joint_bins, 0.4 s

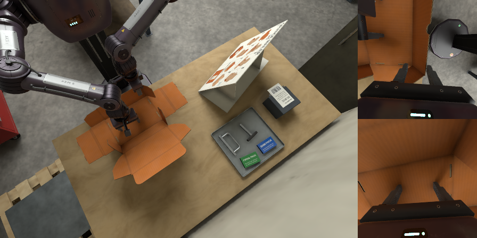R joints 98 13 -119 74 -65 15 158, 546 -75 895, 0 0 -100, -9 -100 0, 84. L joints 107 20 -112 106 -70 11 83, 428 49 961, 0 0 -100, -100 3 0, 50. Torso joints 757. Base. Camera 905 -22 1786, -26 18 -95, 55 84 1

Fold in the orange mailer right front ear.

128 128 128 128 128 128 128 195 114 117 123 110 134 121 130 50 128 128 128 128
